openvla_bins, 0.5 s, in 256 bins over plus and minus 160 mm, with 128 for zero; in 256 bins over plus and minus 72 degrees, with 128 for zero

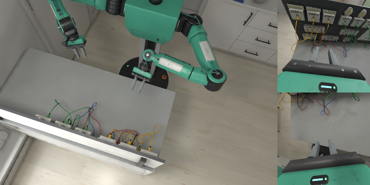R -347 -226 1295, 20 69 69, -98 9 19, 30. L -17 -16 1227, -38 91 17, -91 -40 13, 33. Base. Camera 1468, 6 -39 -92

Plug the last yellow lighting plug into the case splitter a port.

done
